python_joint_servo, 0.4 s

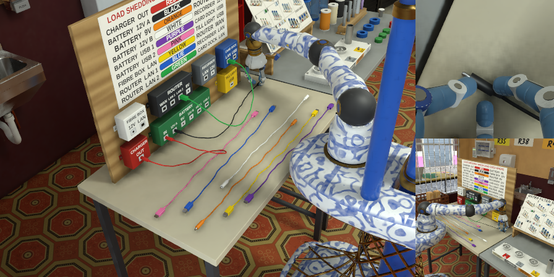R joints 54 88 89 52 83 -89 85, 609 -347 23, 1 -17 -99, -3 99 -17, 20, tips 0 -18 146, 16 9 147, -15 9 147. Torso joints 557. Base. Camera -273 1089 975, 52 -61 -60, -80 -60 -8
arm.servo_j([0.949, 1.536, 1.549, 0.900, 1.444, -1.558, 1.489])
arm.gripper.move(0.020)
arm.move_thumb(0.000, -0.018, 0.146)
arm.move_index(0.016, 0.009, 0.147)
arm.move_middle(-0.015, 0.009, 0.147)
torso.move(0.557)
base.move(0.000, 0.000, 0.000)

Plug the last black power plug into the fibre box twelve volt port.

arm.servo_j([0.950, 1.535, 1.550, 0.895, 1.445, -1.559, 1.483])
arm.move_thumb(0.000, -0.018, 0.147)
